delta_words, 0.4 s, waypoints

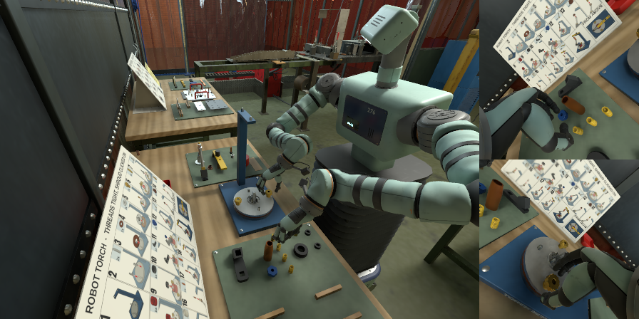R 119 555 637, 0 100 -1, -98 0 -18, 39, tips 13 10 105, 20 61 105, 6 62 105. L 142 539 410, 0 100 0, 87 0 49, 12, tips 14 -22 90, 14 -56 91, 5 -37 62. Base. Camera 624, 1 55 84, 100 -1 0

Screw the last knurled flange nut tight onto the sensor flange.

R right 5 down 10 away 2 ccw 1 close 7t500507499i500500500m500500500 L right 1 open 1t500500500i500500500m500501500 B500500500
